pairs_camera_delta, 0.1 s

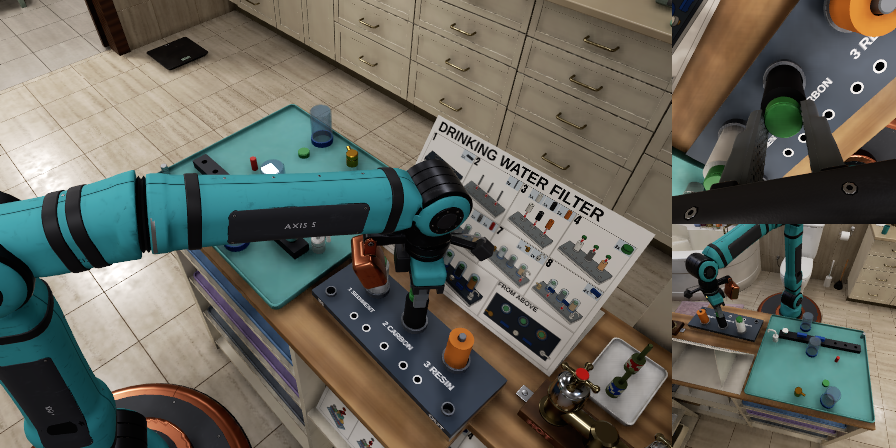R 140 115 850, 3 67 74, 3 74 -67, 29. Camera 844, -3 -67 -74

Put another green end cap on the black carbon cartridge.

position x=-1 y=+4 z=+5 grip=-29
